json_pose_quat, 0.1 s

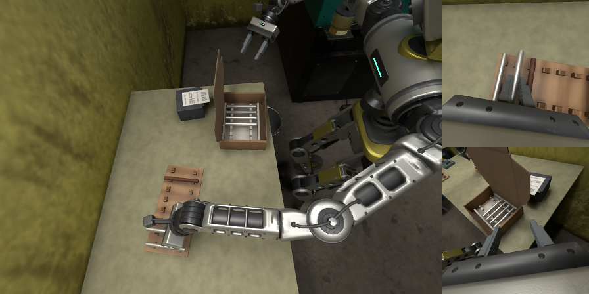R 455 -234 181, 46 64 -62, 81 -59 0, 60. L 684 442 61, 55 13 -83, -3 -98 -17, 13. Base. Camera 462 485 723, 11 -47 -88, -99 -10 -7
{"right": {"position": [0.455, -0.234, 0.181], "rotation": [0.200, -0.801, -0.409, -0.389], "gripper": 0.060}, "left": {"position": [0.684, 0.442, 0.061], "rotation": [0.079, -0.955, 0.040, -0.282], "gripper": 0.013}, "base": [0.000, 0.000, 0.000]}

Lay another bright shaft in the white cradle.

{"right": {"position": [0.454, -0.234, 0.181]}, "left": {"position": [0.667, 0.420, 0.091], "rotation": [0.079, -0.954, 0.035, -0.286], "gripper": 0.000}}
